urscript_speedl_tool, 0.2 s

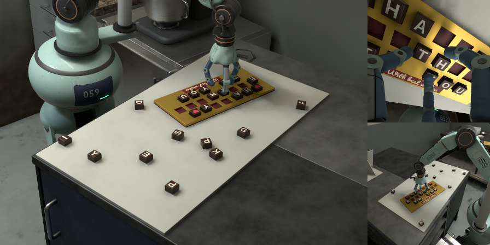R 155 978 1655, 2 100 0, -80 1 -60, 54, tips 0 -36 147, 30 18 147, -30 17 147. Base. Camera 1962, 2 56 83, 100 -3 0

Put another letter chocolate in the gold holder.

speedl(in_tool([0.116, 0.152, -0.058, 0.05, 0.11, 0.52]), a=5)
rq_move(151)
set_thumb([0.000, 0.000, 0.000])
set_index([0.000, 0.000, 0.000])
set_middle([0.000, 0.000, 0.000])
set_base([0.000, 0.000, 0.00])
